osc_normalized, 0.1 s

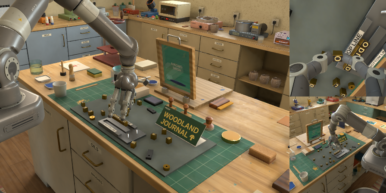R 594 -68 79, -4 -1 -100, -97 -22 4, 15, tips 0 -21 175, 30 100 174, 0 18 177, -30 104 172. Base. Camera -332 -832 693, 74 53 -42, 59 -81 2

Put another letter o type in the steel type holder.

[-0.104, -0.087, -0.001, -0.002, 0.002, -0.181, 0.99, 0.000, 0.000, 0.000, 0.000, 0.000, 0.000, 0.000, 0.000, 0.000, 0.000, -0.015, 0.009, 0.000, 0.000, 0.000]
